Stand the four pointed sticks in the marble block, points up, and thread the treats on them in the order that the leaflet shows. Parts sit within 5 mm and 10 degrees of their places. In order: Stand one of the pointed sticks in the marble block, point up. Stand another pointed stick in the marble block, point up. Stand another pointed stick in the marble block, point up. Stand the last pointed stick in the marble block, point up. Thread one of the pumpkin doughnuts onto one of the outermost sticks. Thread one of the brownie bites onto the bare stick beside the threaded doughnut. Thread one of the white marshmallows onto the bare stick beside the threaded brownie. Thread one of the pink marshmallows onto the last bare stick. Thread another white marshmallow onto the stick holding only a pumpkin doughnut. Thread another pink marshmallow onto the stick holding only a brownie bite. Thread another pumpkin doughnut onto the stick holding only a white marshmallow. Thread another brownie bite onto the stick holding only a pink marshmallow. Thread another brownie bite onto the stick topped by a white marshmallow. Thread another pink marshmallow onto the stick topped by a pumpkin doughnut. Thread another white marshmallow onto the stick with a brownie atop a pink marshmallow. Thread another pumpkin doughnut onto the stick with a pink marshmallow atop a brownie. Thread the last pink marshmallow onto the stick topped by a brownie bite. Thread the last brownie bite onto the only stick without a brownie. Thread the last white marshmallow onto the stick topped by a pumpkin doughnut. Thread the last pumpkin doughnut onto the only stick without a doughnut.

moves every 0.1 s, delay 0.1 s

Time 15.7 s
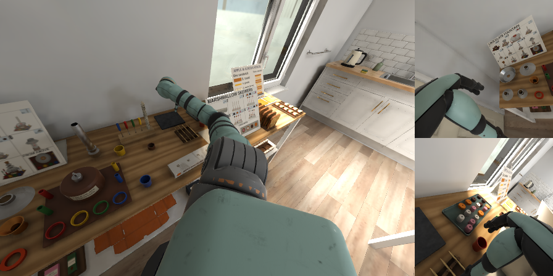C544 R474612428495599514570493571081t513490603i518589604m503590605e518582359 L399524225500600500596500471081t513510603i518411604m503410605e428499145 E427542

R521505497497508502500
R509501498
R503499499
hold
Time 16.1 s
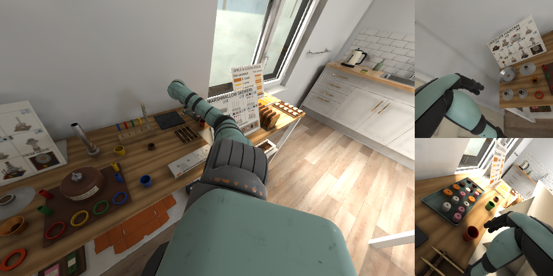C543 R483616428492599510579501562081t513490603i518589604m503590605e523584358 L399524225500600500596500471081t513510603i518411604m503410605e428499145 E427542

hold
hold
hold
hold
R501496497
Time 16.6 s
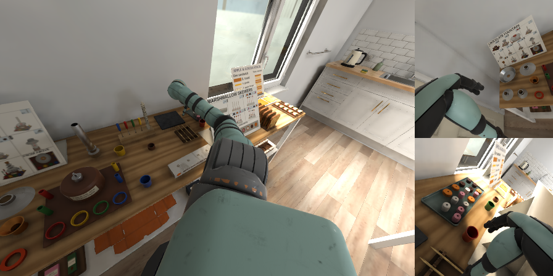C543 R483616428492599510579500562081t513490603i518589604m503590605e523584358 L399524225500600500596500471081t513510603i518411604m503410605e428499145 E427542

hold
R501497498
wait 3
Ri499500500m500492500
Ri497500500m500471494
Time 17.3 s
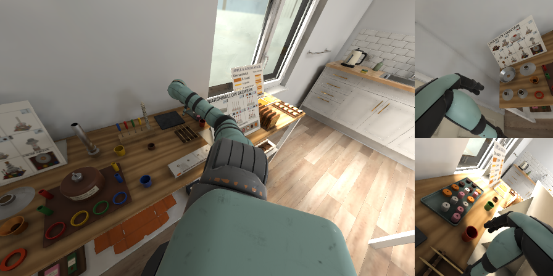C543 R484616428492599510579500562081t513490603i518589604m503590605e524584358 L399524225500600500596500471081t513510603i518411604m503410605e428499145 E427542

Ri496500500m501453476
Ri496500500m501458464
Rm503476467
hold
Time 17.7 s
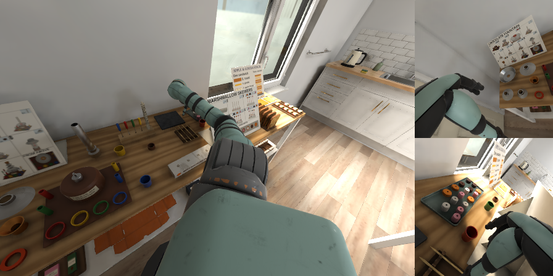C543 R484616428492599510579500562063t513490603i514589604m505540577e524584358 L399524225500600500596500471081t513510603i518411604m503410605e428499145 E427542

Rm500498493
Rm500500495
R500499499t500503501i500496501
R501502499t500508501i500491498
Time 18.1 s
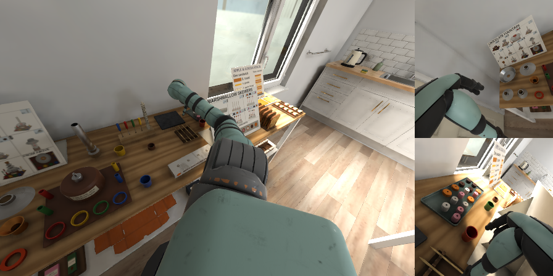C543 R484616428492599510579500562060t513489603i513588604m505537564e524584358 L399524225500600500596500471081t513510603i518411604m503410605e428499145 E427542

R501504499t500511497i500488492
R501505499t500512492i500490489
R501505498t500511488i500491488
R501506498t500510489i500490493
